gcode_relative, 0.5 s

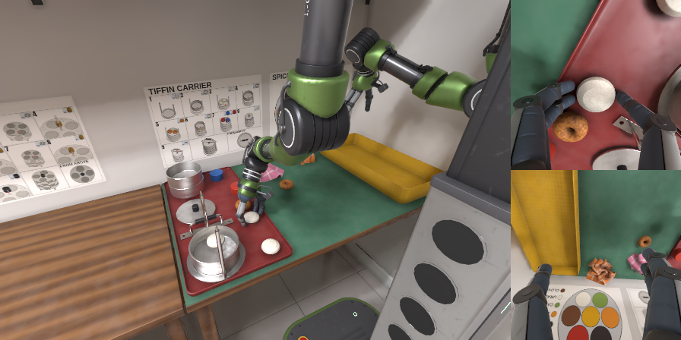R 417 -202 303, 18 0 -98, -17 99 -3, 126, tips 0 -75 146, 12 74 147, -12 74 147. L 365 247 21, 0 0 -100, -50 87 0, 59, tips 0 38 146, 12 -38 147, -12 -38 147. Base. Camera -228 466 570, 80 -33 -50, -40 -92 -4

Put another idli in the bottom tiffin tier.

T2 G91 G1 X0.0 Y0.0 Z0.0 A0.0 B0.0 C0.0 S34.7
T2 M100 (thumb) 0.0 -7.4 -0.8
T2 M100 (index) 0.0 5.3 -0.9
T2 M100 (middle) 0.0 6.0 -0.9
